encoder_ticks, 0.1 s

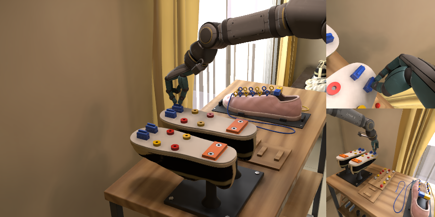R joints -28 39 -40 77 39 37 -22, 639 30 192, 1 0 -100, 100 1 1, 0, tips 13 32 104, 14 47 104, 5 36 62. Torso joints 583. Base. Camera 142 851 612, 50 -76 -42, -85 -53 -6
1730,2493,1598,2923,2488,2470,1801,0,13,32,104,14,47,104,5,36,62,583,0,0,2048

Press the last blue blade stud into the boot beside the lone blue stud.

1727,2482,1588,2914,2472,2491,1812,13,12,23,105,12,57,104,5,37,62,583,0,0,2048
